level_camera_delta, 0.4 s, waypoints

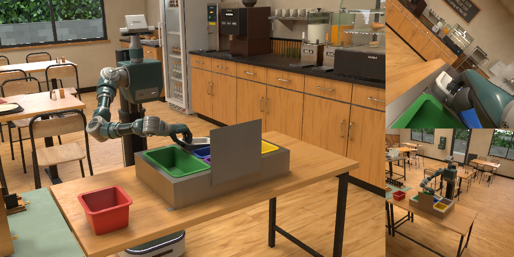R -62 616 1706, 36 89 27, 65 -45 61, 3, tips 16 37 124, 21 57 125, 4 54 124, -13 51 122, -27 53 109. Base. Camera 756, -1 31 95, 100 4 0

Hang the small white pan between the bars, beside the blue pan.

R498496498500500500531t499482500i500512500m500514501r500516499l499516500 B500500500
